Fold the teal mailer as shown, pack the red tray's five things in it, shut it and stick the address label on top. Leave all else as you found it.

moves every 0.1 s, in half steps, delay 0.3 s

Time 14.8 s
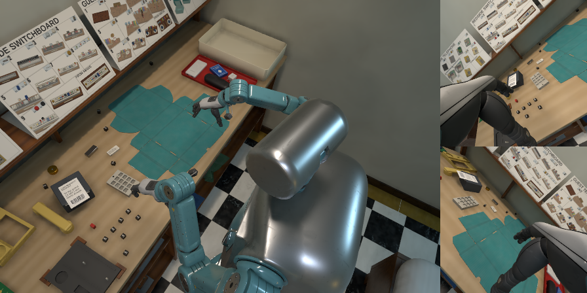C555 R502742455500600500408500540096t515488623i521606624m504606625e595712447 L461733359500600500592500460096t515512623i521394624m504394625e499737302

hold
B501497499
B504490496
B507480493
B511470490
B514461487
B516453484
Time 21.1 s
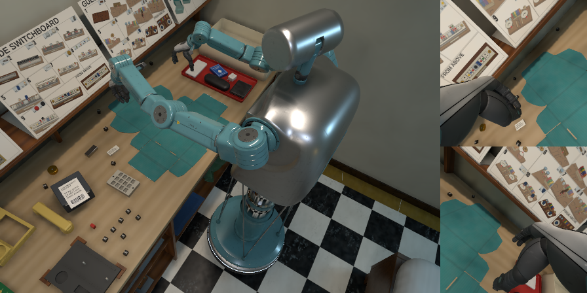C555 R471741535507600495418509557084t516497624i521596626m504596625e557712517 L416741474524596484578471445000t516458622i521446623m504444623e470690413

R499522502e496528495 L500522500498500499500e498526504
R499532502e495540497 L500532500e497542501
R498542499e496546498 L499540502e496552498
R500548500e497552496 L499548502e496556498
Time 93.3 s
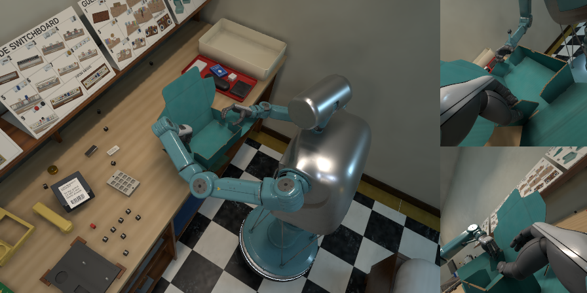C555 R529783490446507416419467549042t523521624i521577625m505578625e644790508 L478786455501600499437500422002t515463625i521446626m504446626e502752384

Rt492495500 Lt503476489i498516492m501508495
Lt503474488i498517492m501508495
L500502500502500501500
Rt492495501 L506506496507500508500
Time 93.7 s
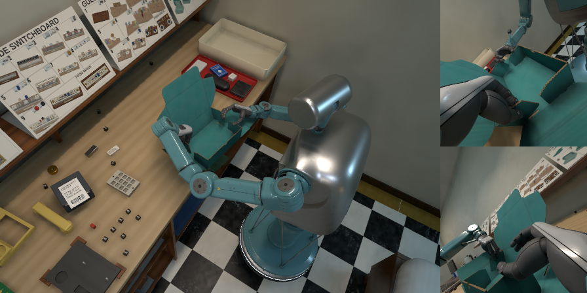C555 R529783490446507416419467549043t523520624i521578625m505578625e644790508 L478786455501600499437500422000t515462624i522449625m504448625e502752384

L512508490513500518500e499530445
Rm500501500 L515512488518500523500
L515514488518500523500
L514514489518500523500
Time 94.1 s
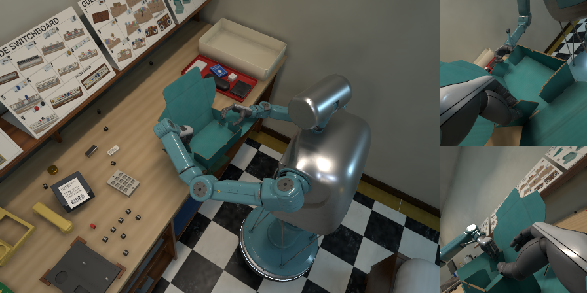C555 R529783490446507416419467549043t524520624i521578625m504578625e644790508 L479787455496600503437500422000t515461624i520449625m504448625e502754382

Rt491494500i500501501 L512514490517500520500
Rt489493500 L508510493512500513500
Rt487492499
Rt486492499
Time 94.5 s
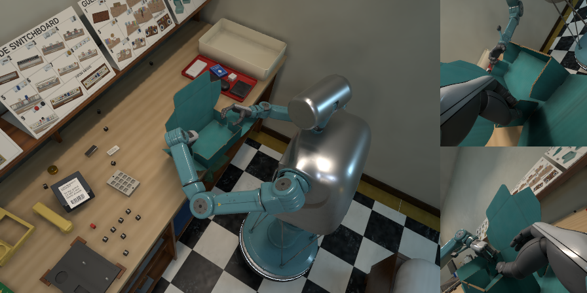C555 R529783490446506416419467549044t524519624i521578625m504579625e644790508 L482789453481597514438499422000t515461624i520449625m504448625e503762369

Rt484492499
R499512497502500501500t482491499 Lt504472486i499520490m500509495
R498514499497500496500t481491499 Lt505468483i499522488m500510494
R496518498494500490500t480490498 Lt505467483m501511494
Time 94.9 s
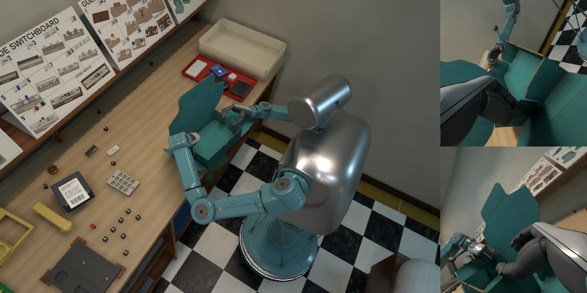C555 R529783490446506416419468549046t523518624i521579626m504579625e644790509 L483790452475595519438500422000t515461624i520449625m504448625e504764364

R498520499493500487500t479491498
R498520499495500488500t478491498 Lt504474488i498517492m501508496
R498518499499500493500t478491498 Lt501491497i499506498m499503499
Rt477492497 Lt499500500i500499500m498500500
